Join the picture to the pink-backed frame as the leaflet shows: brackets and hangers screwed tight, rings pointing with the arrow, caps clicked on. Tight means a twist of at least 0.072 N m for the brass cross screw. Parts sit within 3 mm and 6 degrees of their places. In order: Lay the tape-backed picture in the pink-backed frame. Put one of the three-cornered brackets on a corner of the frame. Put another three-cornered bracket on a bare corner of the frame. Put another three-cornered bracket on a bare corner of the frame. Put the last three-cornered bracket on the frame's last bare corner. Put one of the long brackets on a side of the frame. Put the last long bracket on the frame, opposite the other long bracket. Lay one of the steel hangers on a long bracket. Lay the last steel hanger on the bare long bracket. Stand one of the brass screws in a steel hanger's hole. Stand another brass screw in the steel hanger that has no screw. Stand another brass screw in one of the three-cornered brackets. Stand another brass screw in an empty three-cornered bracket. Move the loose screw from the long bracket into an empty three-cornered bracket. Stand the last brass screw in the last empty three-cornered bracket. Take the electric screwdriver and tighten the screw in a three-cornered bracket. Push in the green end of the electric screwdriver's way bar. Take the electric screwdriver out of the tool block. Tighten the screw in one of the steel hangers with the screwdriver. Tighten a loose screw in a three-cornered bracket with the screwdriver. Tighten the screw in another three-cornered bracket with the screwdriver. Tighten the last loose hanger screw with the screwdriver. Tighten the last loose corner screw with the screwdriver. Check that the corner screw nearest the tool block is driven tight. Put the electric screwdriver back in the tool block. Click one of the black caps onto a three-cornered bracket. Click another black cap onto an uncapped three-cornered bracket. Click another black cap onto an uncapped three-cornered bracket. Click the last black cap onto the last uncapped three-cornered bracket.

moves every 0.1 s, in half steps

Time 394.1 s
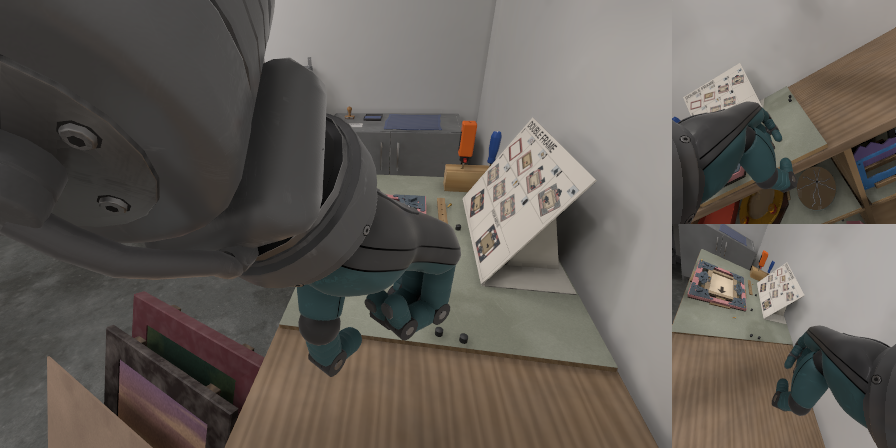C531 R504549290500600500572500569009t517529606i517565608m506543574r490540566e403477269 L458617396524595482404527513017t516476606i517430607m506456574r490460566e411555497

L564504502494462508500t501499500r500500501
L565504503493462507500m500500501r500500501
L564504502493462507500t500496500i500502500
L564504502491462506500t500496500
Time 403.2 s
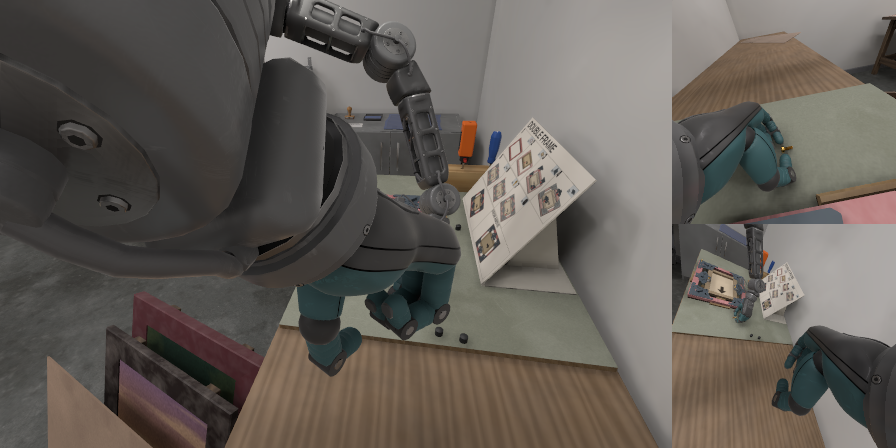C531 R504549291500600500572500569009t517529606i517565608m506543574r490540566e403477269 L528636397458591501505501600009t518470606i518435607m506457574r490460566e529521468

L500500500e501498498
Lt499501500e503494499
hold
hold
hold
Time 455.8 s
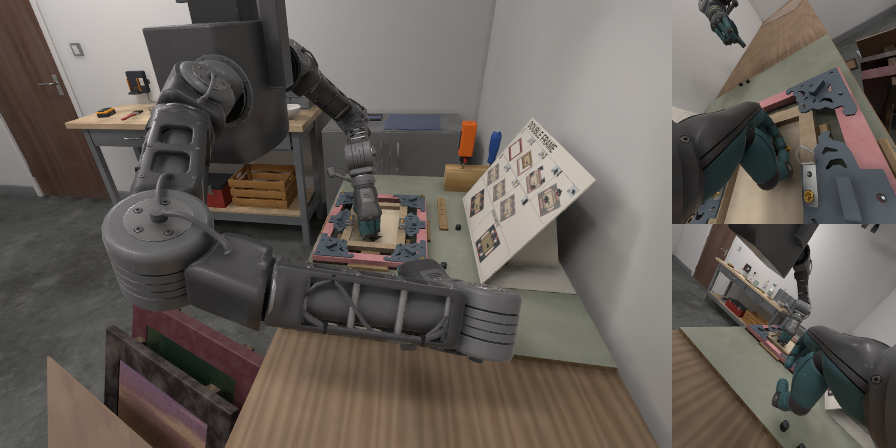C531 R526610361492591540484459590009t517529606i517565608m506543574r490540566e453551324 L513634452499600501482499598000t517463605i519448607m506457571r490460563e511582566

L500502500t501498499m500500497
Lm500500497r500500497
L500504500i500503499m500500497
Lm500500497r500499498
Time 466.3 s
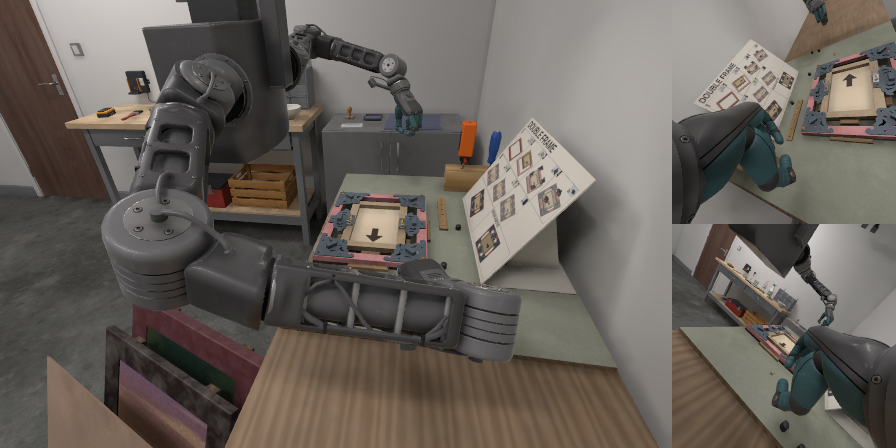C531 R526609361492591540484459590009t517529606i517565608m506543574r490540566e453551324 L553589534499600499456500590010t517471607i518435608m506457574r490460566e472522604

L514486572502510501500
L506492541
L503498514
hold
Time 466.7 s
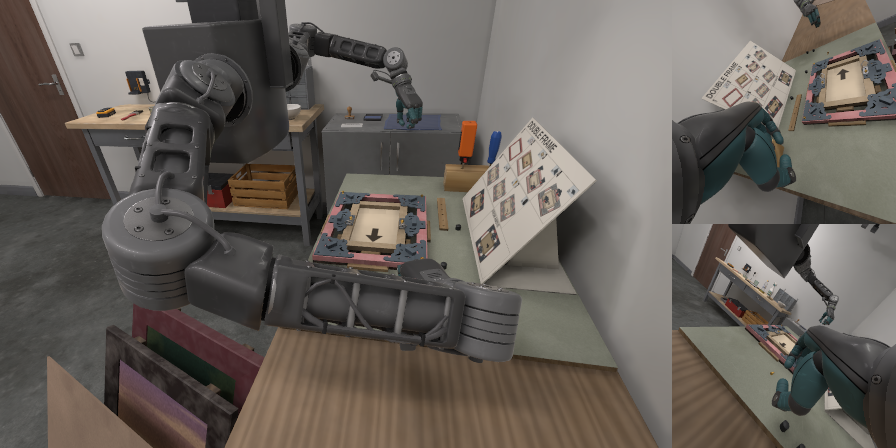C531 R526610361492591540484459590009t517529606i517565608m506543574r490540566e453551324 L555587544499600500460500592010t517471607i518435608m506457574r490460566e470521604

hold
hold
R500496500 L498496499
R500484500e500486500 L500484500e498486499
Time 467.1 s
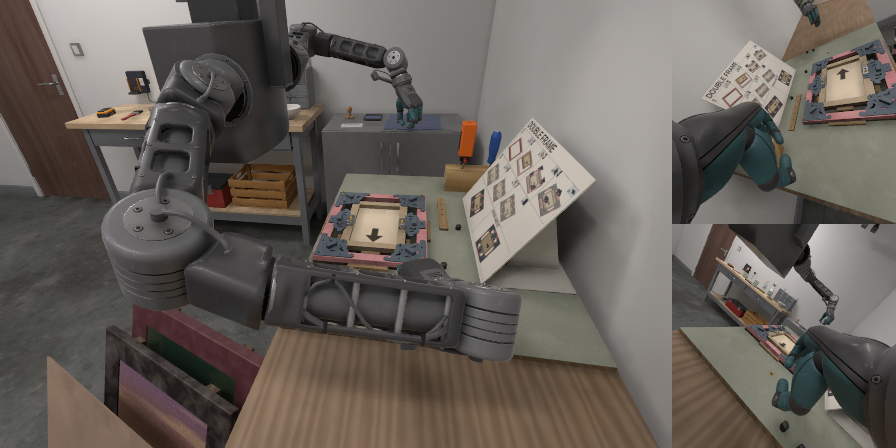C531 R526609361492591540484459590009t517529606i517565608m506543574r490540566e453551324 L555586543499600500460500592010t517471607i518435608m506457574r490460566e470521604

R500468500e500470500 L500468500e498470499
R500454500e498458499 L502454501e497458501
R500450500e498456499 L500452500e497458501
R500454500e500458500 L500456500e497458501
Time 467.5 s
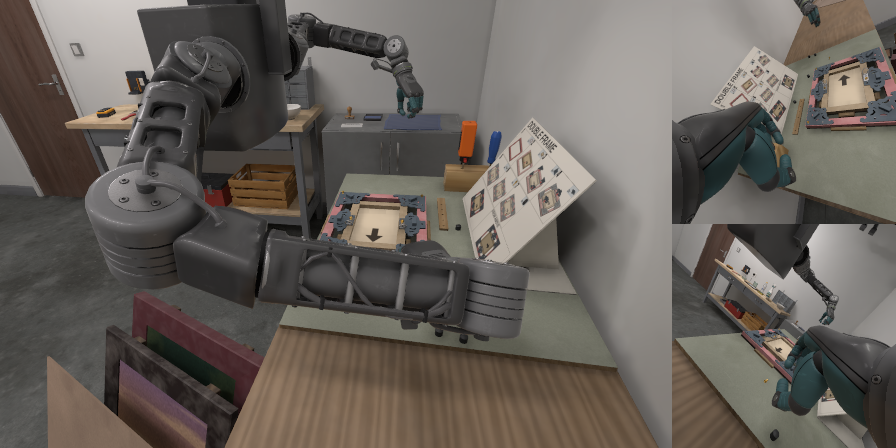C531 R526599361492591540484459590009t517529606i517565608m506543574r490540566e453543324 L555577544499600500460500592010t517471607i518435608m506457574r490460566e469513604

R500458500e500458500 L500456500e500458500
R500460500e500460500 L500460500e500458500
R500462500e500460500 L500462500e500460500
R500460500e500460500 L500460500e500462500
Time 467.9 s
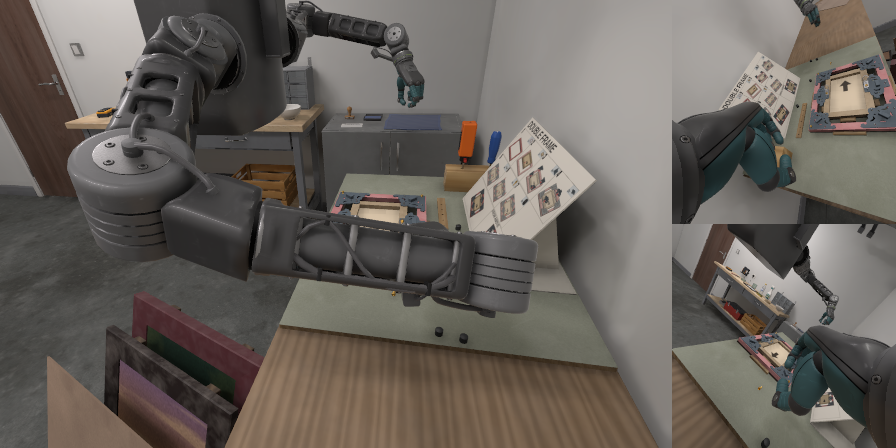C531 R526591361492591540484459590009t517529606i517565608m506543574r490540566e453535324 L555569544499600500460500592010t517471607i518435608m506457574r490460566e469505604

R500462500e500460500 L500460500e500462500
R500464500e502462501 L500466500e500460500
R500476500e503466502 L500476500e503462499
hold
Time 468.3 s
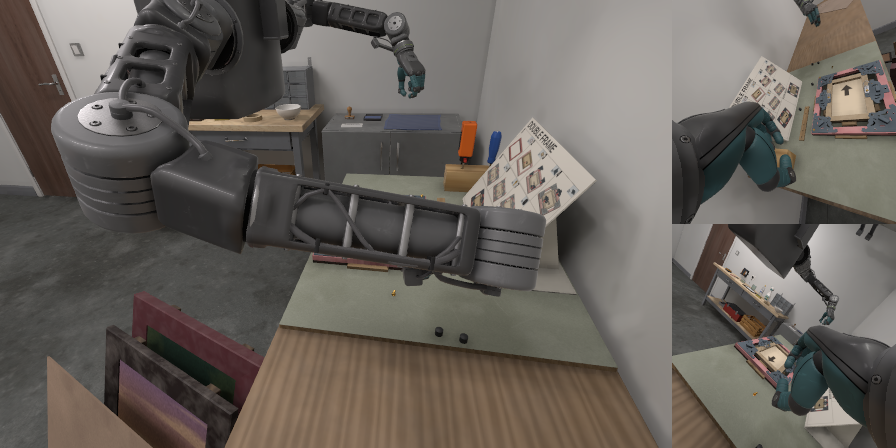C531 R526585361492591540484459590009t517529606i517565608m506543574r490540566e453527324 L555562544499600500460500592010t517471607i518435608m506457574r490460566e469497604

hold
hold
hold
hold
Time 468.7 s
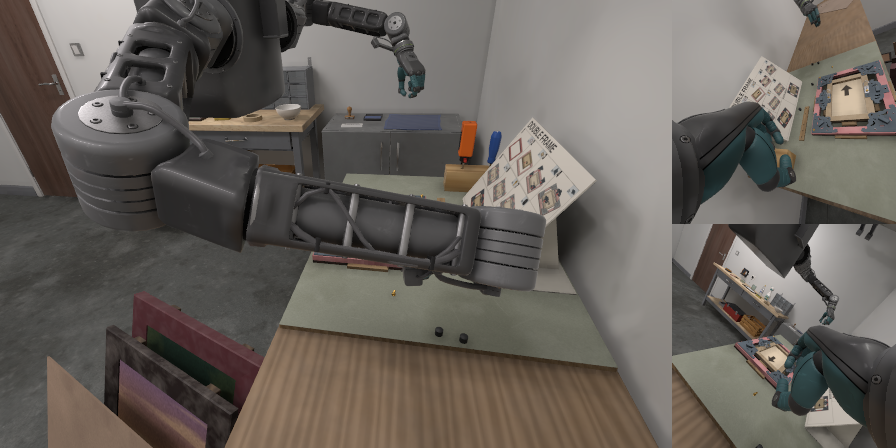C531 R526585361492591540484459590009t517529606i517565608m506543574r490540566e453526324 L555562544499600500460500592010t517471607i518435608m506457574r490460566e470496604

R500510510499508502500
R498520521495518504500
R496528527494528505500
R499528526494534505500
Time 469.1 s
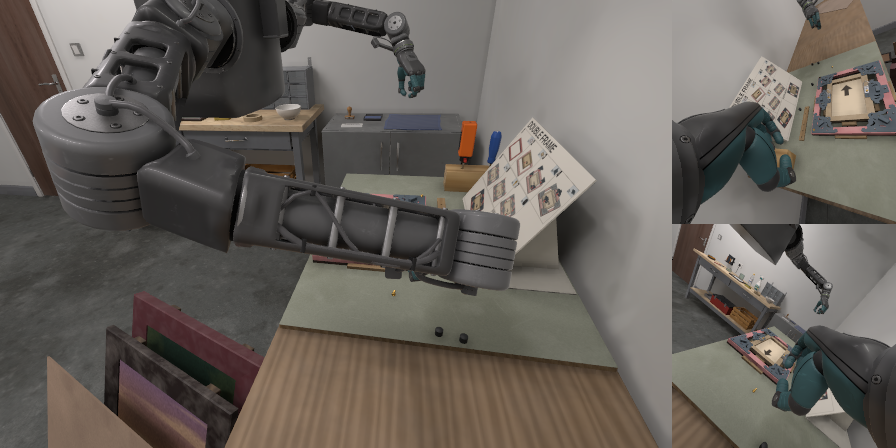C531 R526590365495592538498462593009t517529606i517565608m506543574r490540566e450526323 L555562544499600500460500592010t517471607i518435608m506457574r490460566e470496604

R498528525493536507500
R498526525492538509500
R499526523494538508500
R499528523494538508500
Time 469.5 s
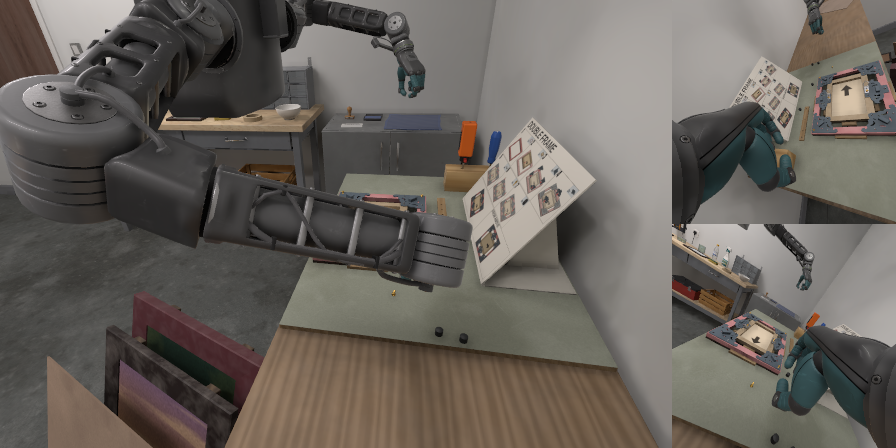C531 R526595370499594534525468591009t517529606i517565608m506543574r490540566e444523322 L555562544499600500460500592010t517471607i518435608m506457574r490460566e470496604

R499528523496538509500
R499526523496538509500
R499528523496538509500
R500528522496538509500
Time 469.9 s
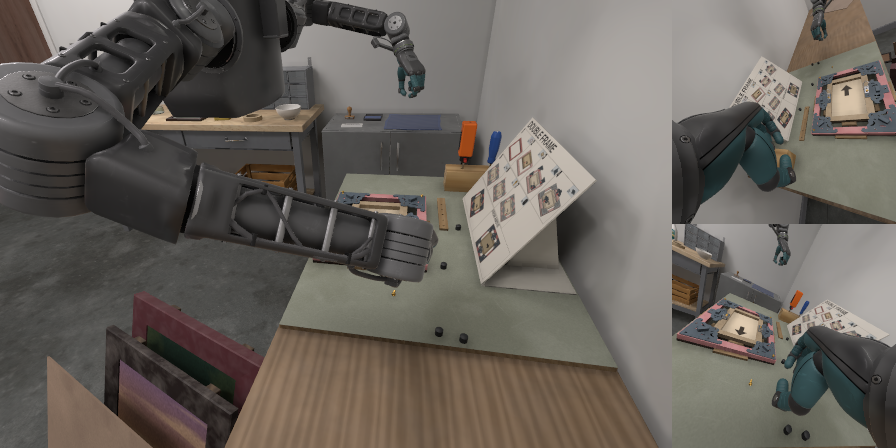C531 R526601375500595531551474582009t517529606i517565608m506543574r490540566e440521322 L555562544499600500460500592010t517471607i518435608m506457574r490460566e470496604

R500528522498538511500
R498528521499540512500
R498528521499540512500
R498528521500538510500
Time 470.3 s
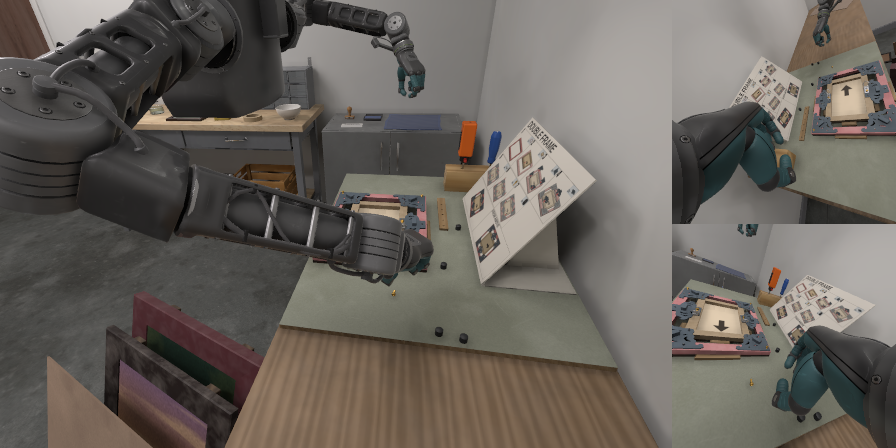C531 R525607379500596530574480564009t517529606i517565608m506543574r490540566e437520322 L555562544499600500460500592010t517471607i518435608m506457574r490460566e470496604

R500530522500538510500
R498530521502536511500
R500524517502532508500
R499518512503526507500
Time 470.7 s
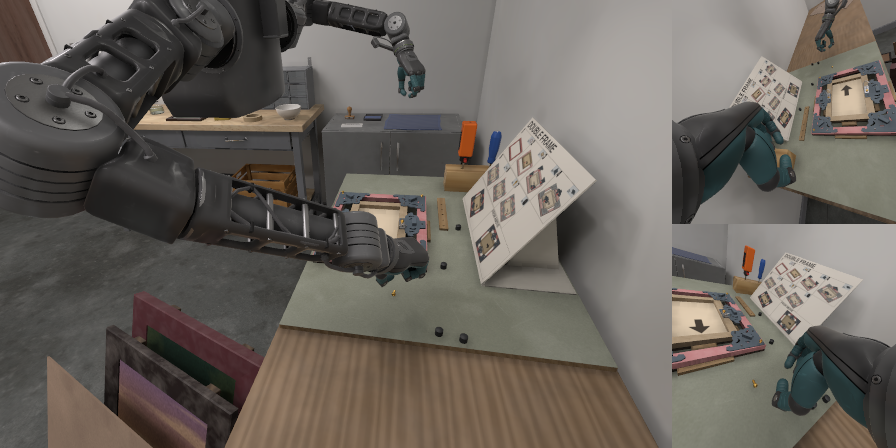C531 R525613383501595530589485544009t517529606i517565608m506543574r490540566e438521322 L555562544499600500460500592010t517471607i518435608m506457574r490460566e470496604

R500516510501522506500
R500518510503522507500
R499518512504522505500
R498518511504522505500
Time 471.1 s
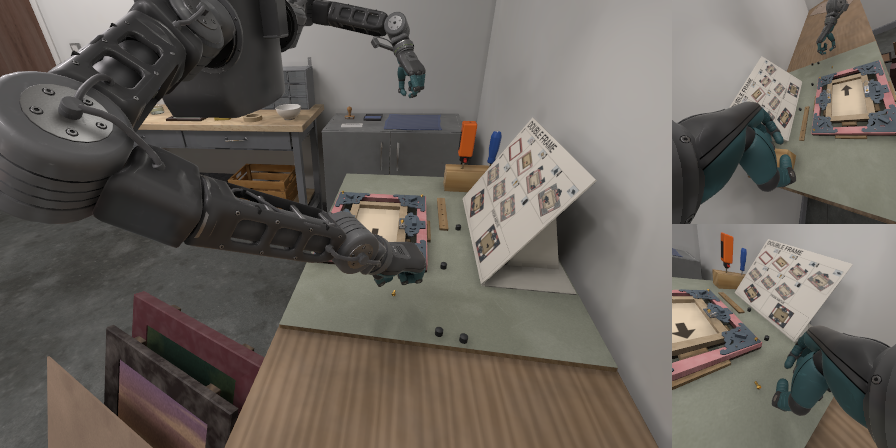C531 R525616385502595532595488530009t517529606i517565608m506543574r490540566e439523322 L555562544499600500460500592010t517471607i518435608m506457574r490460566e470496604

R498520511503524507500
R499524512504530508500
R501528513506536509500
R501532513506538509500e470560523
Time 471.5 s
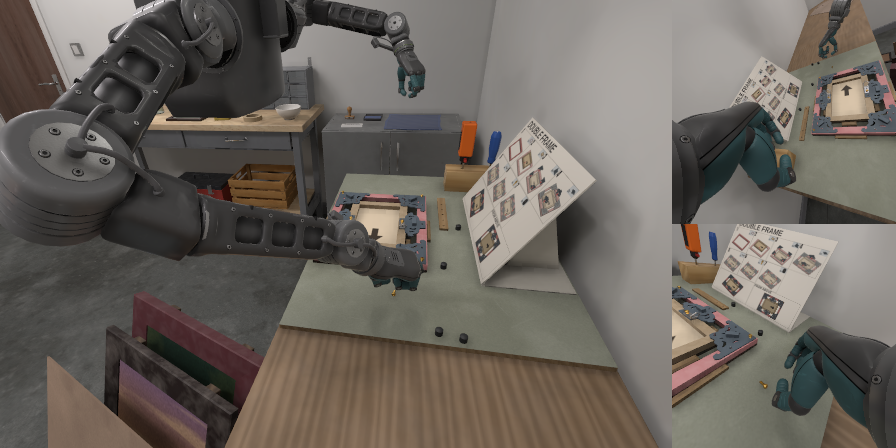C531 R525622388504594535599493508009t517529606i517565608m506543574r490540566e435531324 L555562544499600500460500592010t517471607i518435608m506457574r490460566e470496604

R500534510507538507500
R499536509507540507500
R499536509507538507500
R499536509507534504500
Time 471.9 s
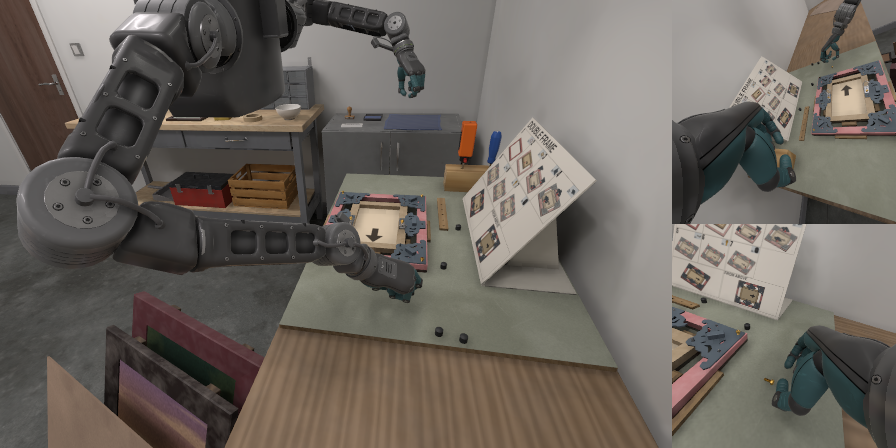C531 R525629390509592538598499480009t517529606i517565608m506543574r490540566e429543331 L555562544499600500460500592010t517471607i518435608m506457574r490460566e470496604

R498534506505526503500
R498524503503516502500
hold
hold
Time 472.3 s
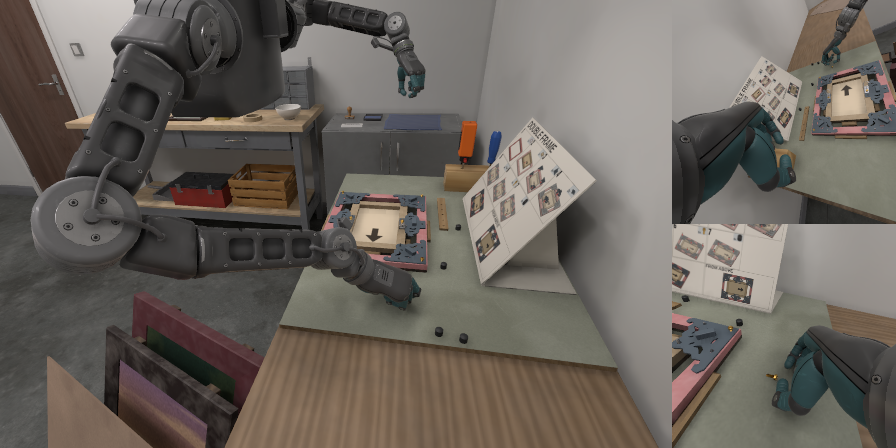C531 R525633391512591539596500471009t517529606i517565608m506543574r490540566e426550335 L555562544499600500460500592010t517471607i518435608m506457574r490460566e470496604

hold
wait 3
R501500503
R501502506
R500502510500502500500
